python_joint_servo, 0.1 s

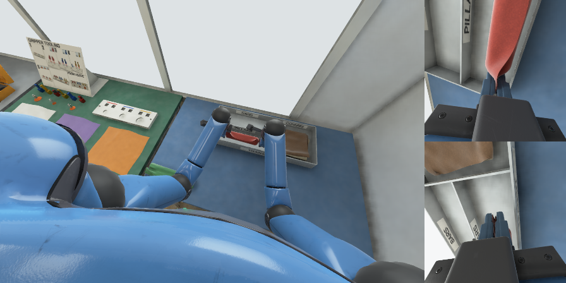R joints -15 15 96 -5 -94 104, 575 -105 88, 31 0 -95, -95 0 -31, 7. L joints -14 15 97 -4 -94 -76, 574 106 88, 31 0 -95, -95 -1 -31, 7. Torso joints 715. Base. Camera 96 20 805, 49 15 -86, 29 -96 0
right.servo_j([-0.257, 0.266, 1.681, -0.084, -1.642, 1.809])
right.gripper.move(0.007)
left.servo_j([-0.251, 0.263, 1.685, -0.075, -1.645, -1.331])
left.gripper.move(0.007)
torso.move(0.715)
base.move(0.000, 0.000, 0.000)

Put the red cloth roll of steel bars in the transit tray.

right.servo_j([-0.242, 0.320, 1.607, -0.077, -1.614, 1.798])
left.servo_j([-0.237, 0.308, 1.623, -0.071, -1.609, -1.343])
left.gripper.move(0.004)
